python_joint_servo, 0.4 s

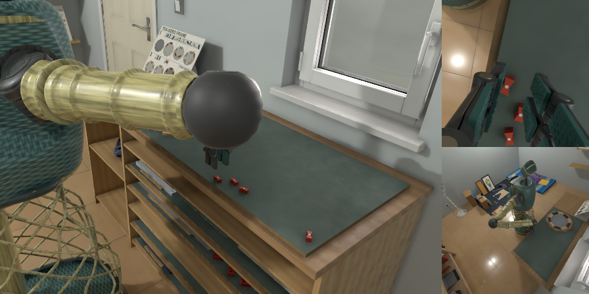R joints 124 70 48 136 -89 -75 -33, 508 -312 81, 0 1 -100, 100 7 0, 30. Torso joints 613. Base. Camera -25 -1106 625, 50 73 -46, 84 -54 5
arm.servo_j([2.157, 1.228, 0.842, 2.365, -1.555, -1.311, -0.579])
arm.gripper.move(0.030)
torso.move(0.613)
base.move(0.000, 0.000, 0.000)

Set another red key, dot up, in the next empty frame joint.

arm.servo_j([2.154, 1.264, 0.812, 2.359, -1.586, -1.317, -0.509])
